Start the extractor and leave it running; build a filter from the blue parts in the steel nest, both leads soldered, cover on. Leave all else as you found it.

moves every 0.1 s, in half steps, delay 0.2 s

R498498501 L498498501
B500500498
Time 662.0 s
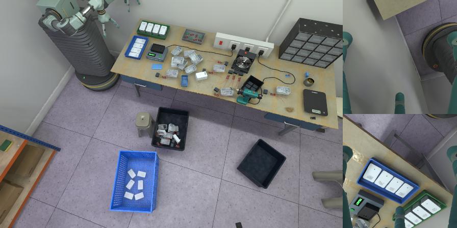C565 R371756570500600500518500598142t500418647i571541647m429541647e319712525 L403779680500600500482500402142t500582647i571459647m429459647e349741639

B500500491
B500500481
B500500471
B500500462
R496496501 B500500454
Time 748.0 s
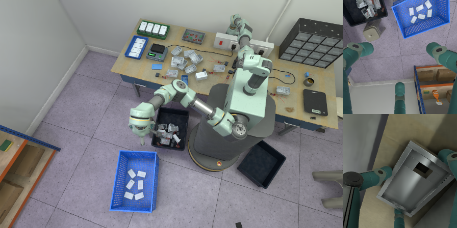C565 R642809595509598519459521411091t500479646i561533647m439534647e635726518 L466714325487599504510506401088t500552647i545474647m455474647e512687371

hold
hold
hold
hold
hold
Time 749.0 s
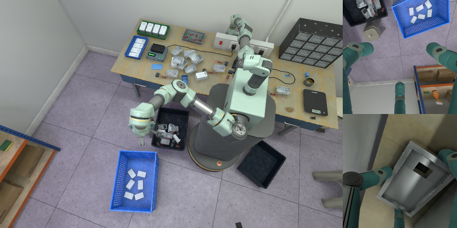C565 R642809595509598519459521411091t500479646i561533647m439534647e635726518 L466714325487599504510506401088t500552647i545474647m455474647e512687371

hold
Rt500535477i442470489m558470489
hold
hold
hold
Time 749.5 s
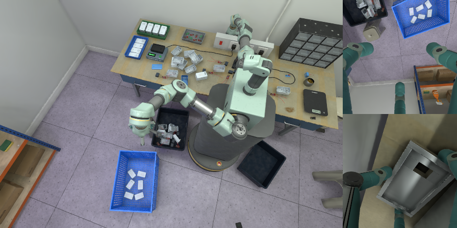C565 R642809595509598519459521411091t500479646i561534647m439534647e635726518 L466714325487599504510506401088t500552647i545474647m455474647e512687371

hold
hold
hold
hold
hold
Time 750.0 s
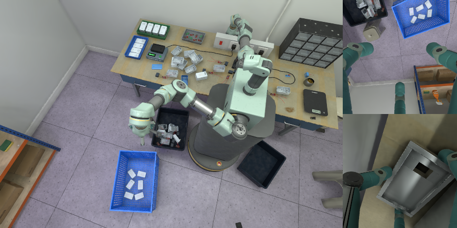C565 R642809595509598519459521411091t500479646i561534647m439534647e635726518 L466714325487599504510506401088t500552647i545474647m455474647e512687371

hold
hold
hold
hold
hold
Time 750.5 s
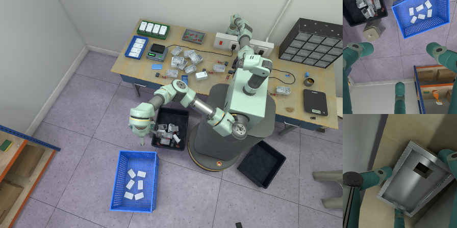C565 R642809595509598519459521411091t500479646i561534647m439534647e635726518 L466714325487599504510506401088t500552647i545474647m455474647e512687371

hold
hold
hold
hold
hold
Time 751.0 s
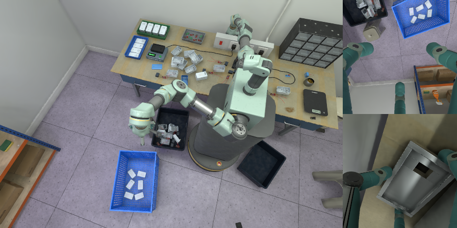C565 R642809595509598519459521411091t500479646i561534647m439534647e635726518 L466714325487599504510506401088t500552647i545474647m455474647e512687371

hold
hold
Rt500534478m557471489
hold
hold
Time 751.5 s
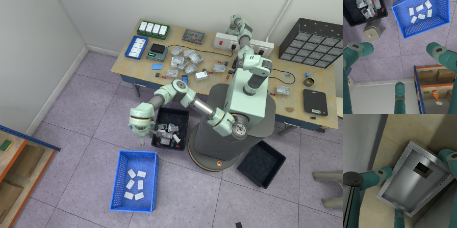C565 R642809595509598519459521411091t500479646i561534647m439534647e635726518 L466714325487599504510506401088t500552647i545474647m455474647e512687371

hold
hold
hold
hold
hold
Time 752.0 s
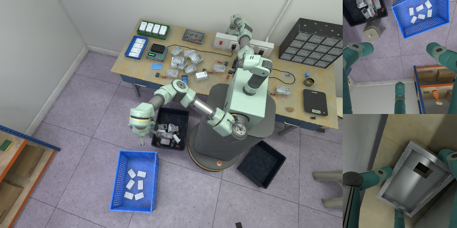C565 R642809595509598519459521411091t500479646i561534647m439534647e635726518 L466714325487599504510506401088t500552647i545474647m455474647e512687371

hold
hold
hold
hold
Rt500534479i442471489
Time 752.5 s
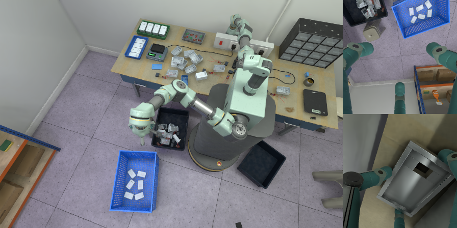C565 R642809595509598519459521411091t500479646i561534647m439534647e635726518 L466714325487599504510506401088t500552647i545474647m455474647e512687371

hold
hold
hold
hold
hold
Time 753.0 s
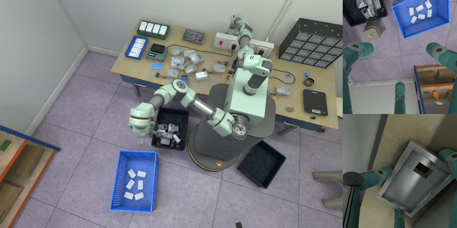C565 R642809595509598519459521411091t500479646i561534647m439534647e635726518 L466714325487599504510506401088t500552647i545474647m455474647e512687371

hold
hold
hold
hold
R499492496
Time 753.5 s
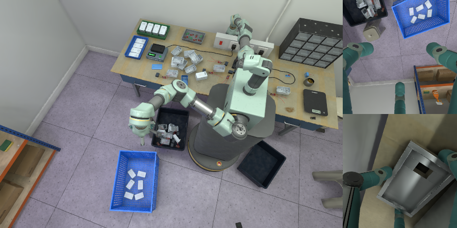C565 R642809595509598519459521411091t500479646i561534647m439534647e635726518 L466714325487599504510506401088t500552647i545474647m455474647e512687371

R499488496
R499482496
R500476496
R500462496t500532480m557472489
R502448495
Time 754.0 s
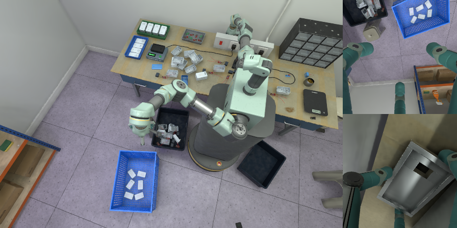C565 R642809595509598519459521411091t500480646i561535647m439534647e636725518 L466714326487599504510506401088t500552647i545474647m455474647e512687371

R502432493
R501414491
R501402491
R502392493t500531482
R504388494
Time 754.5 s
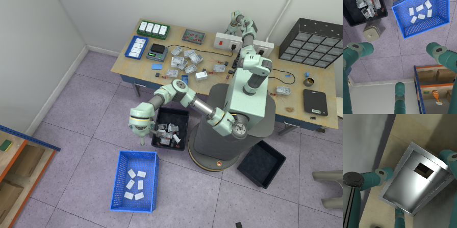C565 R642798596510597520459522412091t500480646i561535647m439535647e644719516 L466714325487599504510506401088t500552647i545474647m455474647e512687371

R502384495
R498386488
R493390481
R484400468
R477412455
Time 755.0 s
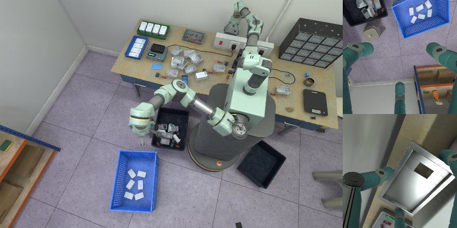C565 R641778595510597520459522412091t500480646i561535647m439535647e652714513 L466714326487599504510506401088t500552647i545474647m455474647e512687371

R463430437498498501500
R452446424
R440464409498496501500
R433478401499496503500
R428488395499494503500e535500480
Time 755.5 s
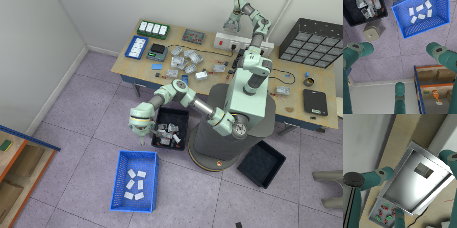C565 R635767586510597520460523411091t500480646i561535647m439535647e659711510 L466714326487599504510506401088t500552647i545474647m455474647e512687371

R426494393499494503500
R423498392498494501500
R424500394498494501500
R421504393496494501500
R422506395496494501500t500530482i442471489
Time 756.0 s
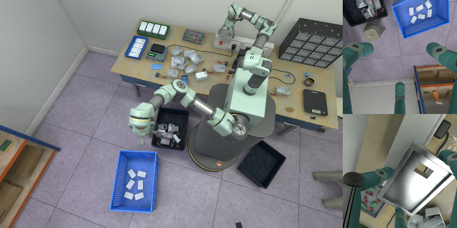C565 R619767564509597521463523410091t500480646i561535647m439535647e668710505 L466714326487599504510506401088t500552647i545474647m455474647e512687371

R422510395e482514513
R422512395496496501500
R422512395499494503500
R423512397
R424514394498494501500
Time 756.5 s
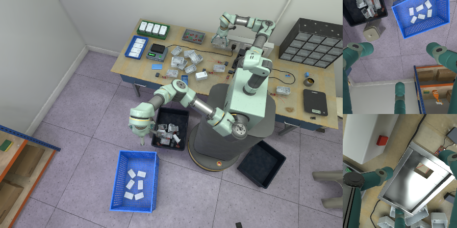C565 R603771544508597521466523409091t500480646i561535647m439535647e665712507 L466714326487599504510506401088t500552647i545474647m455474647e512687371

R424514396 L502498495
R424514394496494501500
R423514397
R423512397498494501500
R423512397
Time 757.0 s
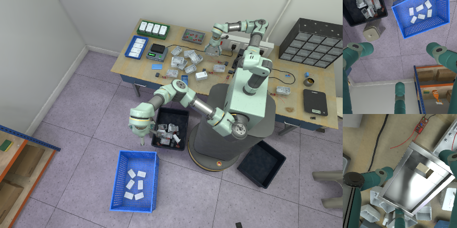C565 R589775526507597521469523408091t500480646i561535647m439535647e656713511 L466714325487599504510506401088t500552647i545474647m455474647e512687371

R426514395498496501500
R429514396498496501500t500529483i442472489m556472489
R437514395496494501500
R444514397
R453512398
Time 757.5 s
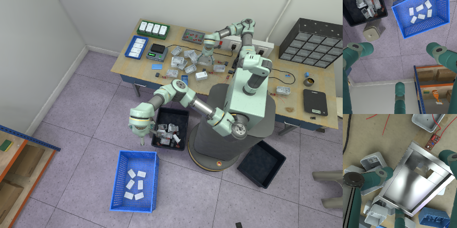C565 R572780505507597522473523407091t500480646i561535647m439535647e633717519 L465714325487599504510506401088t500552647i545474647m455474647e512687371

R461512397498496501500
R468514397e395522499
R472514397
R476516402498498501500
R480518407
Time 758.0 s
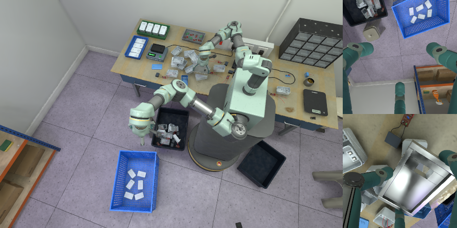C565 R564785487506597521475522406091t500480646i561535647m439535647e616721519 L466714325486599504510506401088t500552647i545474647m455474647e512687371

R485526416496498501500
R491532424
R498538439
R503542452498498501500
R509544467t500528484m557473489
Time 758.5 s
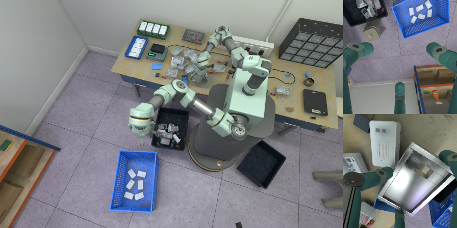C565 R560792469506598521476522406091t500480646i561535647m439535647e594729515 L465714325487599504510506401088t500552647i545474647m455474647e512687371

R510544477
R510538486
R509532490
R506524493
R504518494
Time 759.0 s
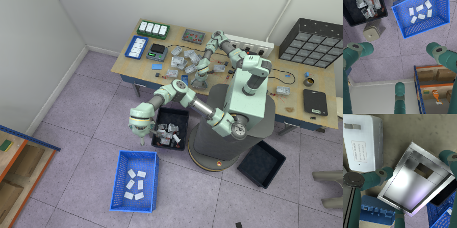C565 R561802465506598521476522405091t500480646i561535647m439535647e592736513 L466714325487599504510506401088t500552647i545474647m455474647e512687371

R502512495
R500510496
R501506497
R501502497
R503500497
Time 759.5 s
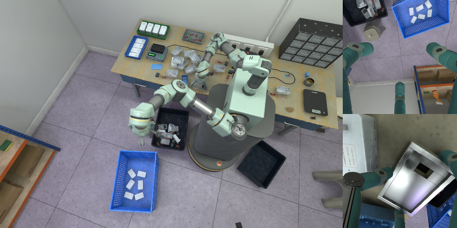C565 R562807465506598521476522405091t500480646i561535647m439535647e592740513 L466714325487599504510506401088t500552647i545474647m455474647e512687371

hold
hold
hold
hold
hold
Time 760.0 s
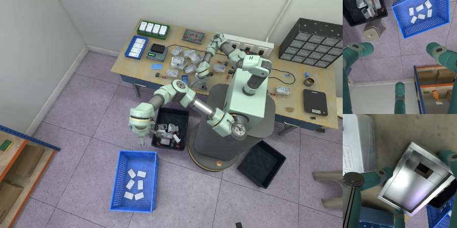C565 R562809465506598521476522405091t500480646i561535647m439535647e593740512 L466714325487599504510506401088t500552647i545474647m455474647e512687371

R501490497
R502492499
hold
hold
hold
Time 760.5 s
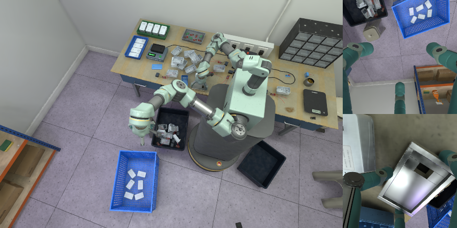C565 R562809465506598521476522405091t500480646i561535647m439535647e593740513 L466714325487599504510506401088t500552647i545474647m455474647e512687371

hold
hold
hold
hold
hold
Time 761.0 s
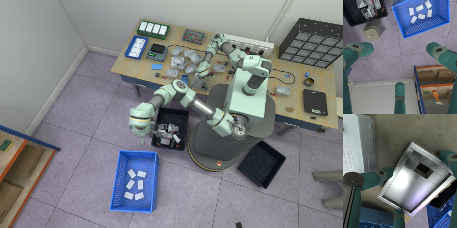C565 R562809465506598521476521405091t500480646i561535647m439535647e593740513 L466714325487599504510506401088t500552647i545474647m455474647e512687371

hold
hold
hold
Rt500528485i443471489m557474489
hold
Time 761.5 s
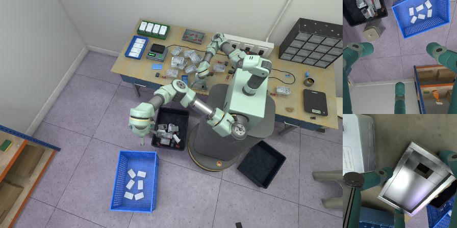C565 R562809465506598521476521405091t500480646i561535647m439535647e593740513 L466714325487599504510506401088t500552647i545474647m455474647e512687371

hold
hold
hold
hold
hold
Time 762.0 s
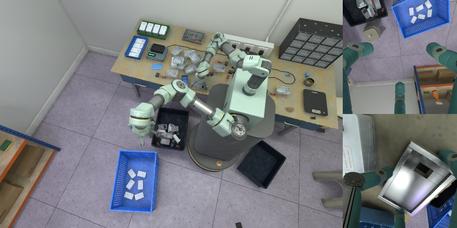C565 R562809465506598521476521405091t500480647i561534647m439535647e593740513 L466714325487599504510506401088t500552647i545474647m455474647e512687371

hold
hold
hold
hold
hold
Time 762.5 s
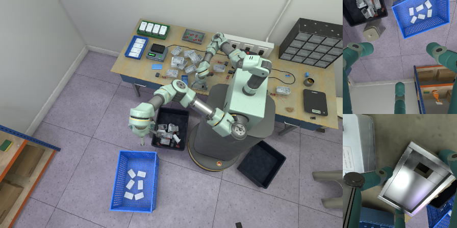C565 R562809465506598521476521405091t500480647i561534647m439535647e593740513 L466714325487599504510506401088t500552647i545474647m455474647e512687371

hold
hold
hold
hold
Ri442473489m556473489
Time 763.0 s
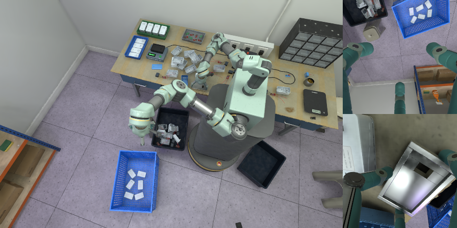C565 R562809465506598521476521405091t500480647i561534647m439535647e593740513 L466714325487599504510506401088t500552647i545474647m455474647e512687371

hold
hold
hold
hold
hold
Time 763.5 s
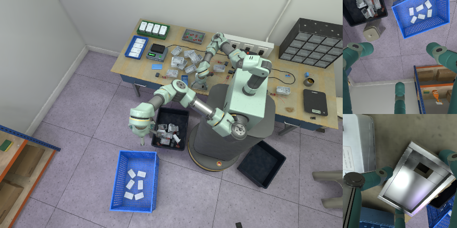C565 R562809465506598521476521405091t500480647i561534647m439535647e593740513 L466714325487599504510506401088t500552647i545474647m455474647e512687371

hold
hold
hold
Rt500493499i501501502m498501502
Rt500482498m499500502
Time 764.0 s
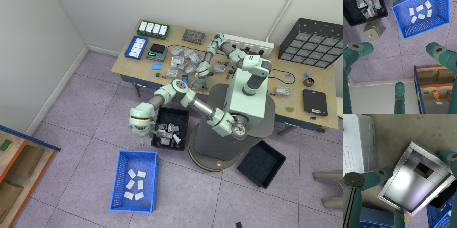C565 R562809465506598521476521405091t500480647i561534647m439535647e593740513 L466714325487599504510506401088t500552647i545474647m455474647e512687371

Rt500484497i498499503m502499503
Rt500484498i499500502m500501502
Rt500499501i501502501m498503501
Rt500505503i505504500m495506499
Rt500508503i505503498m496503498
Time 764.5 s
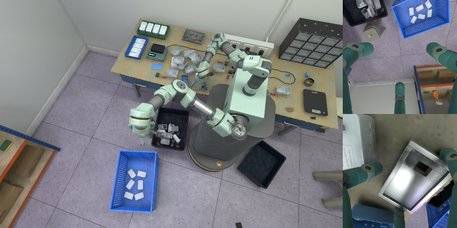C565 R562808465506598520476521405108t500461644i564536649m436536649e593740513 L466714325487599504510506401088t500552647i545474647m455474647e512687371

R502504499t500505501i504502497m497501498
Rt500502500i501501498
hold
Rt500499500m499500499
hold
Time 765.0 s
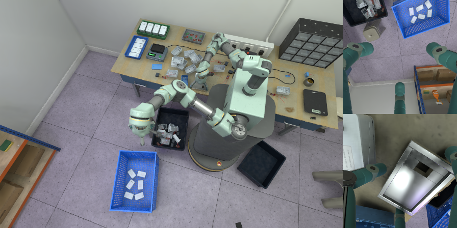C565 R562809465506598520476521405111t500469647i569540647m432540648e594740513 L466714325487599504510506401088t500552647i545474647m455474647e512687371

R501498497
hold
hold
hold
R501492497
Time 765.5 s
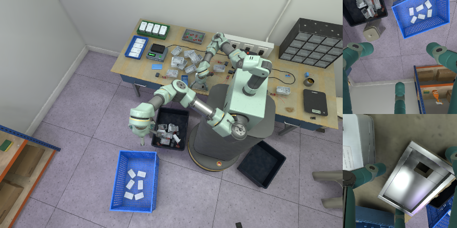C565 R562809465506598520476521405112t500468647i569540647m431540647e594740513 L466714325487599504510506401088t500552647i545474647m455474647e512687371

R501486497
R501474497
R500464500
R495450504
R488438509
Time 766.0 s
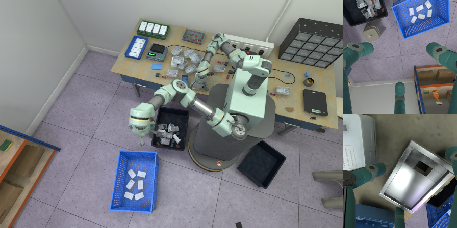C565 R562807465506598520476521405112t500468647i569540647m431540647e593740513 L466714325487599504510506401088t500552647i545474647m455474647e512687371

R479426519e498450511
R474416527498500501500e505438513
R470404535494500502500e522434518
R471394541491500504500
R473384547487500505500
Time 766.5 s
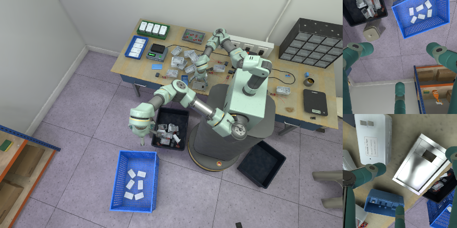C565 R558792469505598519476520405112t500468647i569540647m431540647e594729515 L466714325487599504510506401088t500552647i545474647m455474647e512687371

R477378552484502504500
R479374553482500504500
R479372553481500505500
R480382548482500504500
R482394543484500504500
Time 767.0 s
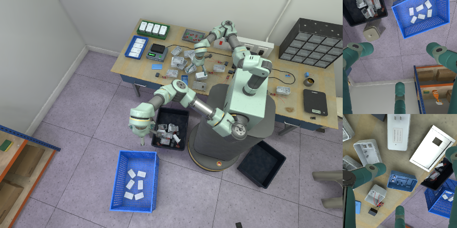C565 R553769479502600509476509403112t500468647i569540647m431540647e605717519 L466714325487599504510506401088t500552647i545474647m455474647e512687371

R487418533488500502500
R491440522491500504500
R498464511
hold
R502492499
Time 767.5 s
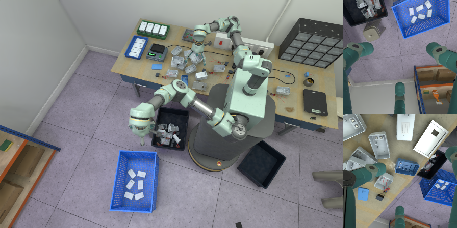C565 R550753486500600500476500403112t500468647i569540647m431540647e610711519 L466714325487599504510506401088t500552647i545474647m455474647e512687371

hold
hold
hold
hold
hold
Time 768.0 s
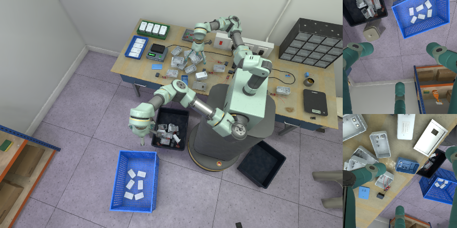C565 R550753486500600500475499403112t500468647i569540647m431540647e610711519 L466714325487599504510506401088t500552647i545474647m455474647e512687371

hold
hold
hold
hold
hold
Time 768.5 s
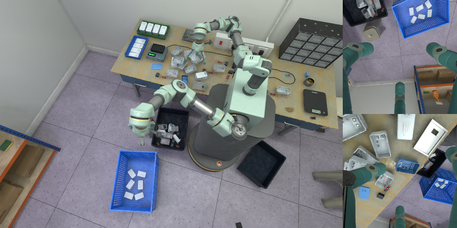C565 R550753486500600500475500403112t500468647i569540647m431540647e610711519 L466714325487599504510506401088t500552647i545474647m455474647e512687371

B500500499
B499501493
B499502483
B498503471
B497504460
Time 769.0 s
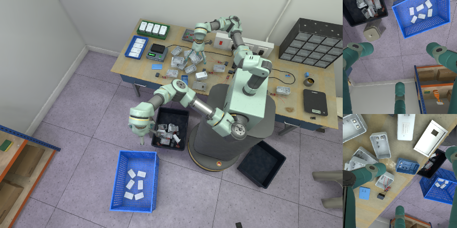C565 R551753487500600500474500403112t500468647i569540647m431540647e611711519 L465714327487599505508506401088t500552647i545474647m455474647e512687372

B496506450
B495507441
R500496496 B495508433
B494508427
B494509422
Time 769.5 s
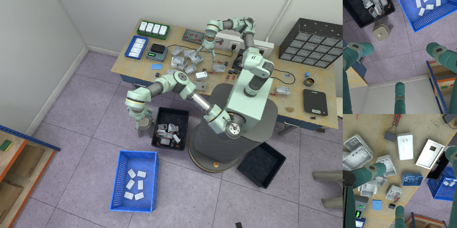C565 R576753493500600500456500410112t500468647i569540647m431540647e641711512 L460714353488599507489506401088t500552647i545474647m455474647e515687388

B494509419
B494509417
B494509418
B494509419
B494509423
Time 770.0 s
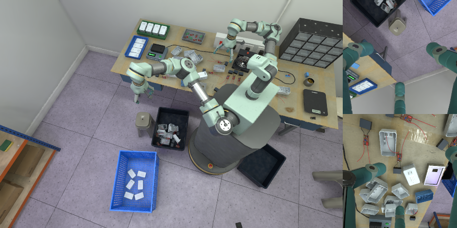C565 R613753493500600500432499427112t500468647i569540647m431540647e681711493 L461714392490599510461506408088t500552647i545474647m455474647e525687410

B494508427
B495508434
B496507442
B496506451
B497504461
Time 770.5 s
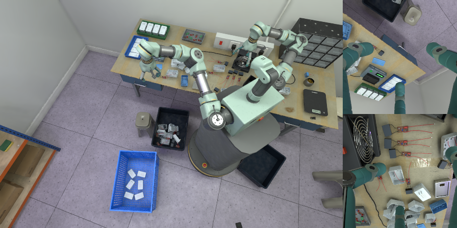C565 R641753485499600500417499445112t500468647i569540647m431540647e706711471 L471714422493599512440506420088t500552647i545474647m455474647e535687423

B498503471
B499502483
hold
hold
hold
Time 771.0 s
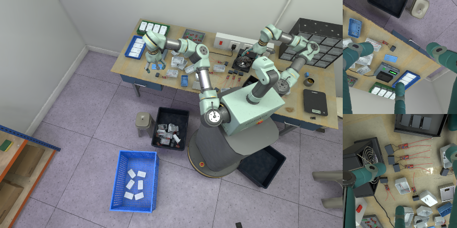C565 R654753479499600500411499454112t500468647i569540647m431540647e718711456 L478714435494599513432506427088t500552647i545474647m455474647e543687430

hold
hold
hold
hold
hold
